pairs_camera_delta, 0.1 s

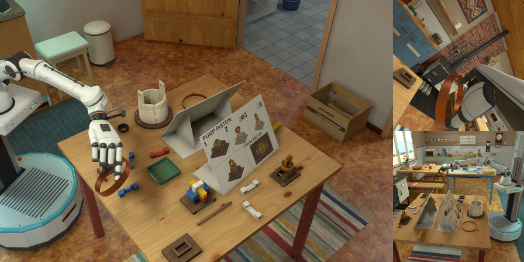R -316 152 1521, -6 99 16, 52 16 -84, 74, tips 23 5 179, 21 139 179, 9 61 105, -14 57 94, -30 56 85. Base. Camera 1464, 0 -74 -68

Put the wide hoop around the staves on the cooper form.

position x=+0 y=-1 z=-1 rotation rx=-0.1 ry=+0.1 rz=-0.1 grip=+58 thumb thumb_x=+0 thumb_y=-40 thumb_z=-12 index index_x=+0 index_y=+42 index_z=-21 middle middle_x=+0 middle_y=+1 middle_z=-1 ring ring_x=+0 ring_y=+0 ring_z=+0 little little_x=+0 little_y=+0 little_z=-1 | base forward=+4 left=+48 turn_left=-7.0
